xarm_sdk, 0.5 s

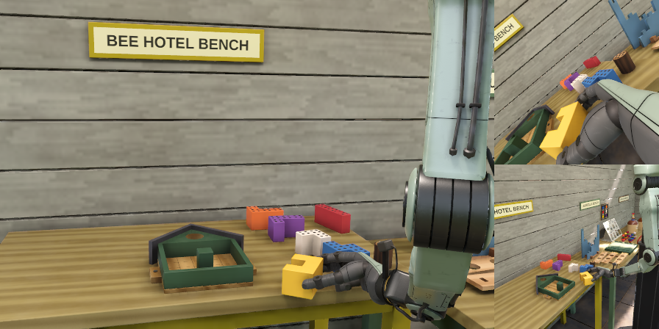R 240 -315 39, 94 -23 -26, -24 -97 -1, 97, tips 19 -5 149, 30 112 150, 8 112 150, -14 48 79. Base. Camera 283 715 460, 11 -98 -18, -99 -11 2
arm.set_servo_cartesian([239.9, -314.6, 38.8, -178.8, -74.8, -14.9])
arm.set_gripper_position(719)
arm.move_thumb(19.2, -4.7, 148.8)
arm.move_index(30.3, 111.8, 150.0)
arm.move_middle(7.9, 111.9, 149.7)
arm.move_ring(-13.7, 48.3, 78.9)
base.move(0.0, 0.0, 0.0)

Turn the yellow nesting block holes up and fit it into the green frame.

arm.set_servo_cartesian([252.1, -322.0, 49.7, -178.3, -69.1, -15.4])
arm.set_gripper_position(593)
arm.move_thumb(20.3, 27.6, 150.3)
arm.move_index(29.4, 96.2, 151.0)
arm.move_middle(7.9, 96.4, 148.7)
arm.move_ring(-13.7, 48.8, 72.1)
